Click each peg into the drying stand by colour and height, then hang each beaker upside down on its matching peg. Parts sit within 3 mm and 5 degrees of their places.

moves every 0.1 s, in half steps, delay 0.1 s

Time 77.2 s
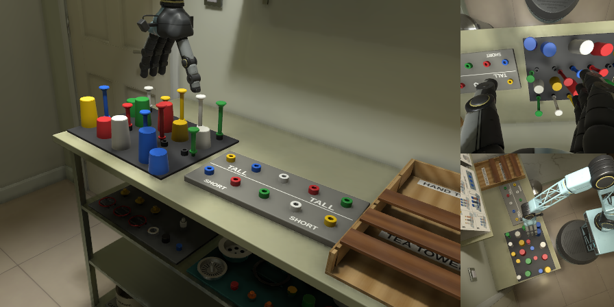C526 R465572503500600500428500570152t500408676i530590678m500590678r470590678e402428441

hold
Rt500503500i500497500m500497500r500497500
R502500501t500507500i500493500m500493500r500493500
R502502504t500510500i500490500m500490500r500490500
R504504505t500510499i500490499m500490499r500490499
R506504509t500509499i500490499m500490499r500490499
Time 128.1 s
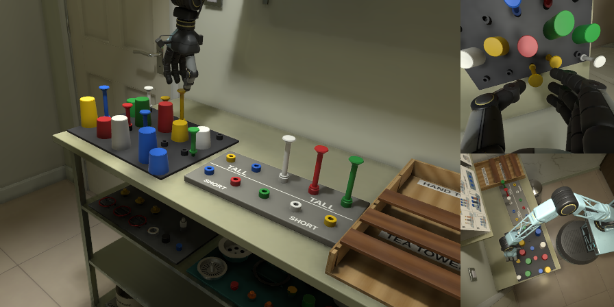C526 R464593570493599510443487581043t500466676i530532678m500532678r470532678e423458480

R498538499
R498546499
R500538500t500502500i500499500m500498500r500499500
R501526498t500505500i500495500m500494500r500495500
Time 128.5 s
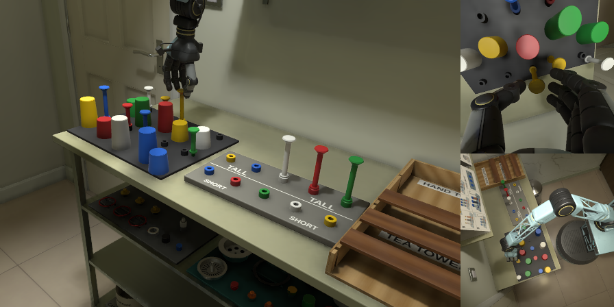C526 R464600570492599510443487581043t500466676i530532678m500532678r470532678e424461481

R501516498t500508500i500492500m500491500r500492500
R500506500t500510500i500490500m500489500r500489500
Rt500512500i500489500m500489500r500489500
Rt500511500i500489500m500494500r500490500
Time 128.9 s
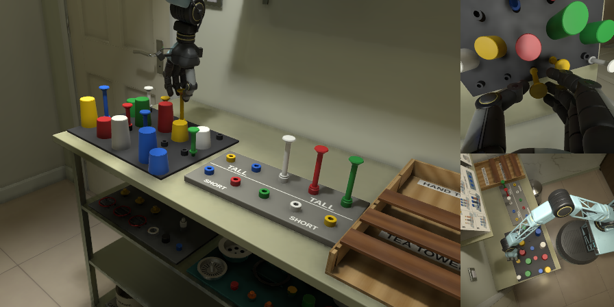C526 R464603570493599510443487581024t500474676i530524678m500522678r470523678e425463482

R500500500t500505500i500495500m500494500r500495500
Rt500501500i500499500m500498499r500499500
Rt500504498i500499499m500495498r500499499
Rt500510496i500496498m500492497r500496498
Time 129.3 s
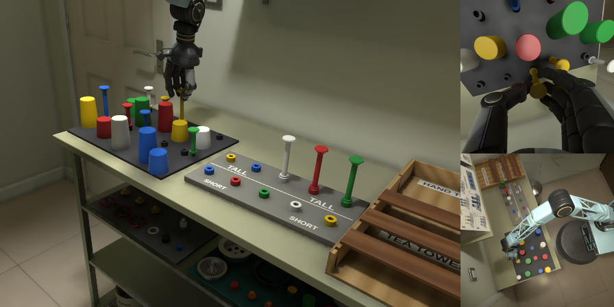C526 R464603570493599510443487581014t500480676i530517678m500518678r470516678e425463482

Rt500514494i500494498m500491497r500494498
R500498500i500495498m500491497r500495498
R500490500i500496499m500489496r500496499
R500478500t500509497m500488496r500497499
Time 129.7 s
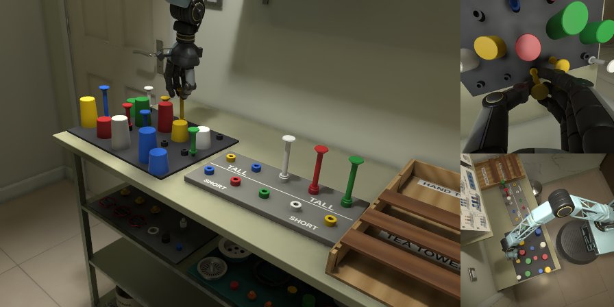C526 R464603570493599510443487581009t500485674i530511676m500518678r470511676e425463482

R503460495
R510446485m500487496
R524438466i500499500
R539440447
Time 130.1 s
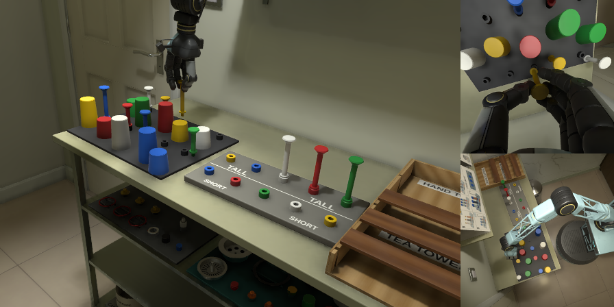C526 R465595568493599511443487581009t500486674i530510675m500518678r470509675e424459479

R550448430
R557458420
R561472413499502502500t500507497
R563484410t500507498r500500501
